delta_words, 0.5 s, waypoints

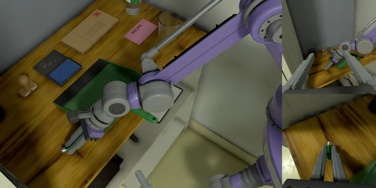R -205 839 392, -61 77 -20, -31 0 95, 13. L -40 580 186, -49 7 87, 87 1 49, 80. Camera 1657, 0 82 57, 100 0 0

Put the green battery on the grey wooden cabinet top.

R right 1 down 23 away 1 tipaway 0 open 17 L right 0
